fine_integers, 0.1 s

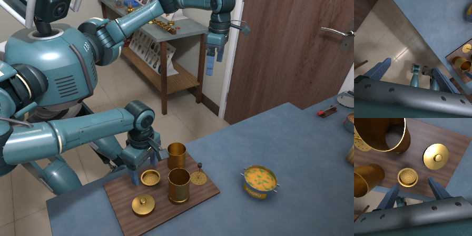R 438 -132 822, 0 0 -100, -14 -99 0, 78. L 508 268 1005, 0 0 -100, 0 -100 0, 110. Base. Camera 710 -527 1397, -31 72 -62, 91 41 2
43768,-13192,82197,-31337,2147,-77,7800,50819,26768,100543,31413,-1,5,11000,0,0,0

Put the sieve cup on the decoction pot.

44853,-12159,80306,-31332,2143,-87,7800,50819,26767,100537,31412,0,3,11000,-6,1,0
